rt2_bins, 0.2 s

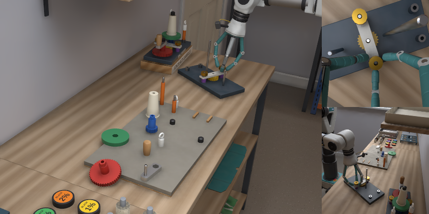R 619 -525 64, 18 8 -98, 28 -96 -2, 31, tips 0 -21 199, 19 11 199, -19 11 199. Base. Camera 55 1030 746, 42 -78 -47, -87 -50 6

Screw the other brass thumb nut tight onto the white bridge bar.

0 128 128 128 116 126 190 221 128 130 128 127 128 128 130 127 128 128 128 128
